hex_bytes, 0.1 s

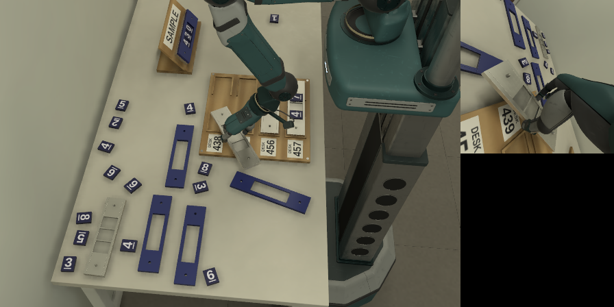R 15 1138 875, -13 95 28, -90 0 -43, 33, tips 15 13 124, 16 76 125, 6 45 63. Base. Camera 1989, 0 81 58, 100 0 0

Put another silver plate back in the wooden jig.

6FA76885684A7EB8ECD0C800800800800800800800800800800800800
